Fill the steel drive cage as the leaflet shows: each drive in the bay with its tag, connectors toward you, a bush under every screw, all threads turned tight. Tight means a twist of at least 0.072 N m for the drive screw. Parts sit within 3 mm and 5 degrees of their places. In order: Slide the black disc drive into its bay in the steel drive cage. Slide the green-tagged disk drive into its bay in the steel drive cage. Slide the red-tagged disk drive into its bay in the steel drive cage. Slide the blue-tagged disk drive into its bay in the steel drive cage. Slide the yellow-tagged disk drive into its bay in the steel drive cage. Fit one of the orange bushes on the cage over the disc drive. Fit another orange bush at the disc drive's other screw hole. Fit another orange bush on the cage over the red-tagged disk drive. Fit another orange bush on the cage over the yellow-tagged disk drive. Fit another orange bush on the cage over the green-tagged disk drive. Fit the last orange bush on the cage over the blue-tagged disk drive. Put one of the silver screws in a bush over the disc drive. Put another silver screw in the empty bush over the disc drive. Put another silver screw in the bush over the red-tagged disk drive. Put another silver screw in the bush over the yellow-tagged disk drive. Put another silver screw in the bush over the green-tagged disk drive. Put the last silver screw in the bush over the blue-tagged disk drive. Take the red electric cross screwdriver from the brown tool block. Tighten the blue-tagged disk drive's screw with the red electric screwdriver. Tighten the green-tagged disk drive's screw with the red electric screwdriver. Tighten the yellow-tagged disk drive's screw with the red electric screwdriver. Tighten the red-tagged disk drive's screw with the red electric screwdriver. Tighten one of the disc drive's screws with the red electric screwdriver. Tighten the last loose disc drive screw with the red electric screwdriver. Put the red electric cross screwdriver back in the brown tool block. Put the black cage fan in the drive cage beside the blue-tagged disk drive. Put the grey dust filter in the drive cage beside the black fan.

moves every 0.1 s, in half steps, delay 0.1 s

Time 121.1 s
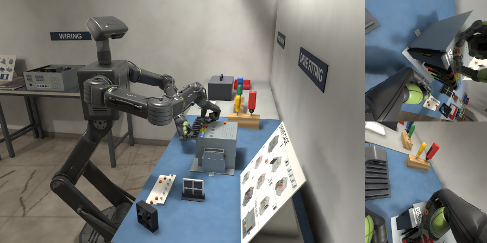C521 R529630575499600502585500553008t518530607i518562608m507544566r490542558l478541553e475584493 L500642567494496400448415507000t515456624i522446626m504450625r487449621l472447609e471603686

R498486501t500501499m500500506l500500503
R498480501m500500504r500500502l500500502
R497478499m500500503r500500502l500500502
R497484499
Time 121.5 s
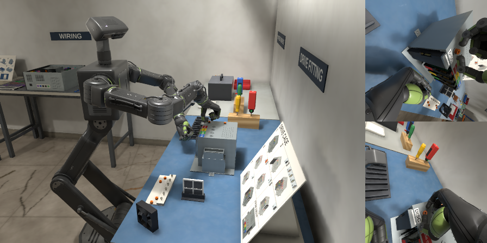C521 R529627575499600502585500553007t518531607i518563608m507543573r490541562l478541557e475582493 L500642567494496400448415507000t515456624i522446626m504450625r487449621l472447609e471603686

Rr500500502
Rr500500502
Rl501499501
R497500499r500499501
R490500494r500499501
